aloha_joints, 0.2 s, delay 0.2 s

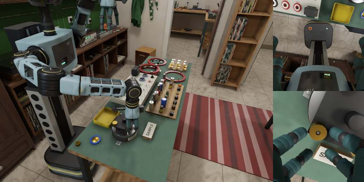R joints 96 37 -109 64 -79 79 99, 590 -273 102, 0 0 -100, -29 96 0, 31, tips 19 -24 131, 19 23 131, -19 18 130, -19 -17 130. L joints 154 -6 -128 47 -18 111 -46, 412 0 510, 0 0 -100, 0 -100 0, 112, tips 19 66 131, 19 -66 131, -19 -66 131, -19 66 131. Torso joints 675. Base. Camera 702 -811 680, -14 82 -56, 98 19 3
[2.686, -0.108, -2.229, 0.817, -0.318, 1.937, -0.806, 1.00, 0.019, 0.066, 0.131, 0.019, -0.066, 0.131, -0.019, -0.066, 0.131, -0.019, 0.066, 0.131, 1.676, 0.637, -1.894, 1.121, -1.378, 1.375, 1.731, 0.28, 0.019, -0.024, 0.131, 0.019, 0.023, 0.131, -0.019, 0.018, 0.130, -0.019, -0.017, 0.130, 0.675, 0.000, 0.000, 0.000]

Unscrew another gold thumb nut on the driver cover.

[2.686, -0.107, -2.229, 0.818, -0.318, 1.937, -0.806, 1.00, 0.019, 0.066, 0.131, 0.019, -0.066, 0.131, -0.019, -0.066, 0.131, -0.019, 0.066, 0.131, 1.696, 0.675, -1.928, 1.135, -1.360, 1.363, 2.707, 0.07, 0.019, -0.016, 0.131, 0.019, 0.016, 0.131, -0.019, 0.016, 0.131, -0.019, -0.016, 0.131, 0.675, 0.000, 0.000, 0.000]
